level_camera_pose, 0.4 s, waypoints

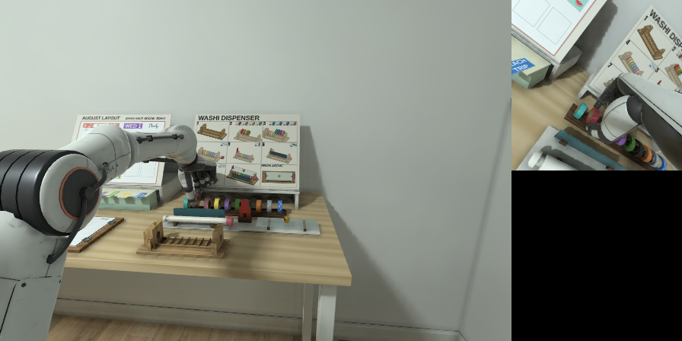R -214 332 904, 3 98 20, 8 -20 98, 21, tips 21 36 176, 22 95 177, 9 62 97, -14 57 86, -30 57 78. Base. Camera 1169, 0 25 97, 100 1 0
R447583476503598520508480598021t500500500i500500500m500500500r500500500l500500500 B500500500

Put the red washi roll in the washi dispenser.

R443574458503598520508480598006t501513497i501487497m500501493r499502495l500502495
